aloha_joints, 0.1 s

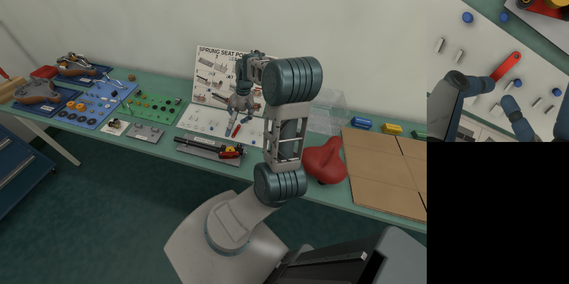R joints 96 -66 19 102 2 59 -52, 375 -363 872, 1 -2 -100, 94 35 0, 18, tips 0 -19 157, 124 0 138, 0 19 157, -124 0 138. Torso joints 499. Camera -3 115 1464, 47 -39 -79, -64 -77 0
[1.671, -1.150, 0.324, 1.780, 0.029, 1.023, -0.903, 0.11, 0.000, -0.019, 0.157, 0.124, 0.000, 0.138, 0.000, 0.019, 0.157, -0.124, 0.000, 0.138, 0.499]

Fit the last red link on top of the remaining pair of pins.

[1.683, -1.184, 0.360, 1.859, 0.060, 0.877, -0.898, 0.11, 0.000, -0.019, 0.158, 0.123, 0.000, 0.138, 0.000, 0.020, 0.158, -0.123, 0.000, 0.138, 0.499]
